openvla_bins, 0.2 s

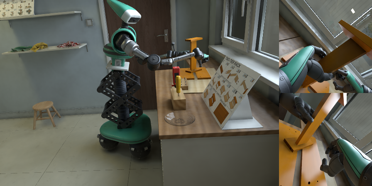R 517 -230 1705, 30 70 65, 45 -70 55, 7, tips 18 31 107, 18 63 108, 6 43 74, -10 40 66, -21 39 59. L 467 -332 1795, 53 31 -79, -85 25 -47, 54, tips 14 -10 124, 23 -79 125, 6 -80 126, -10 -43 56, -22 -42 51. Base. Camera 1291, -9 -93 -36

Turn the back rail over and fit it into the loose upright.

128 128 128 128 128 128 19 128 128 128 128 128 128 128 128 128 128 128 128 128 128 128 129 130 129 128 128 128 104 128 128 128 128 128 128 128 128 128 128 128 128 128 128 128 128 128 128
